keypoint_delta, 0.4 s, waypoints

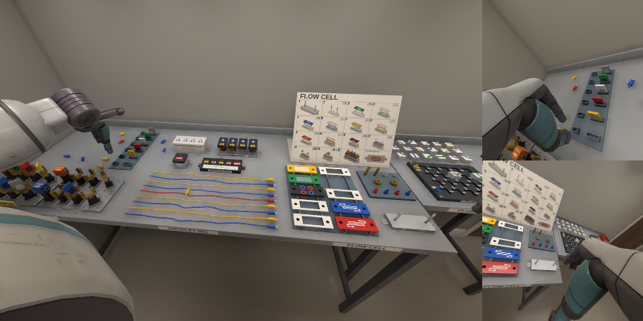R 480 339 184, 0 100 0, 59 0 81, 119, tips 21 -14 152, 30 130 154, 6 130 155. L -524 439 608, -7 100 5, 63 8 -77, 7, tips 21 -39 153, 24 -77 155, 8 -55 93. Base. Head 36 40. Camera 561, 0 64 77, 100 0 0

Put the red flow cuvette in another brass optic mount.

R500500500t500500500 L520514586500500500521498519t500500501i500501500m500500501 B500500500 E498500
